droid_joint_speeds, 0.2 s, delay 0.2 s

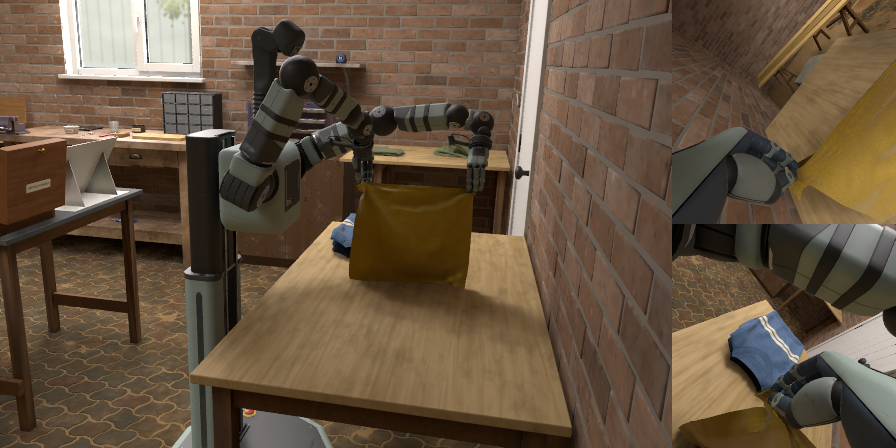R joints 156 5 60 115 2 -26 -40, 295 132 1096, 0 0 -100, 0 100 0, 0, tips 15 40 101, 18 49 105, 3 44 104, -11 42 102. L joints 120 13 43 39 22 -82 -102, 613 127 1099, 0 -5 -100, 2 100 -5, 0, tips 12 -41 101, 19 -48 106, 3 -45 105, -10 -40 102. Torso joints 704. Base. Camera 596 -1590 1438, -20 94 -26, 98 21 2

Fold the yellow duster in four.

[0.02, 0.19, -0.14, 0.23, -0.02, 0.06, -0.16, 1.00, 0.000, 0.000, 0.000, 0.000, 0.000, 0.000, 0.000, 0.000, 0.000, 0.000, 0.000, 0.000, -0.07, -0.13, 0.08, -0.03, -0.01, 0.11, 0.10, 0.99, 0.000, 0.000, 0.000, 0.000, 0.000, 0.000, 0.000, 0.000, 0.000, 0.000, 0.000, 0.000, 0.000, 0.000, 0.000, 0.00]
